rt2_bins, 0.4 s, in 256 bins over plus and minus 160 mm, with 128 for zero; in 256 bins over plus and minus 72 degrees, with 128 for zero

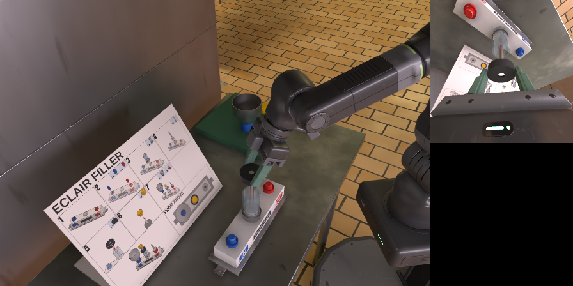R 532 13 1061, 39 4 -92, -12 99 0, 55. Camera 625 575 1668, -2 -74 -67, -99 8 -7

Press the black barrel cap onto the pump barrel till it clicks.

0 128 129 126 128 128 128 150
